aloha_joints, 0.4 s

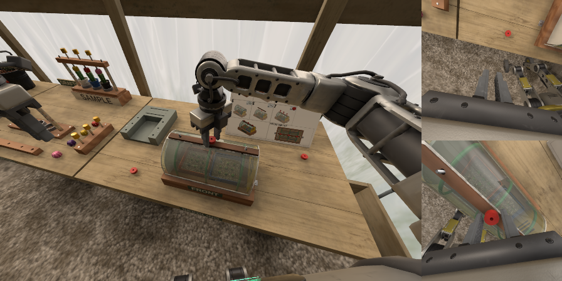R joints 83 22 -80 98 -96 98 38, 424 -43 209, 0 0 -100, 60 -80 0, 36. L joints 84 72 -66 104 -87 108 12, 401 371 293, -1 -1 -100, -34 -94 1, 14. Torso joints 473. Base. Head -6 47. Camera 119 -8 532, 68 -7 -73, -10 -99 0
[1.469, 1.257, -1.150, 1.808, -1.510, 1.891, 0.207, 0.12, 1.444, 0.379, -1.402, 1.709, -1.671, 1.707, 0.666, 0.32, 0.473, 0.000, 0.000, 0.000, -0.104, 0.820]

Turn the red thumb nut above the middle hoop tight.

[1.469, 1.257, -1.150, 1.808, -1.510, 1.891, 0.207, 0.12, 1.465, 0.380, -1.427, 1.708, -1.655, 1.687, -0.248, 0.32, 0.473, 0.000, 0.000, 0.000, -0.106, 0.820]
